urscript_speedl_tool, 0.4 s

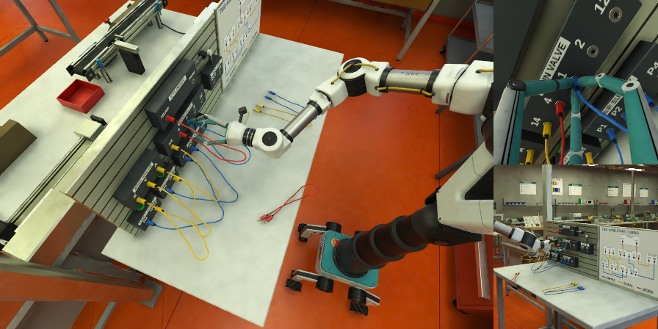R -179 683 547, -92 14 36, 13 99 -5, 6, tips 0 -8 197, 8 5 197, -8 5 197. Base. Camera 899, 2 87 49, 100 -2 0

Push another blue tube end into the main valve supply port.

speedl(in_tool([0.001, -0.001, -0.002, 0.00, 0.00, 0.00]), a=5)
rq_move(255)
set_thumb([0.000, -0.056, 0.020])
set_index([0.069, 0.041, 0.039])
set_middle([-0.066, 0.041, 0.036])
set_base([0.000, 0.000, 0.000])
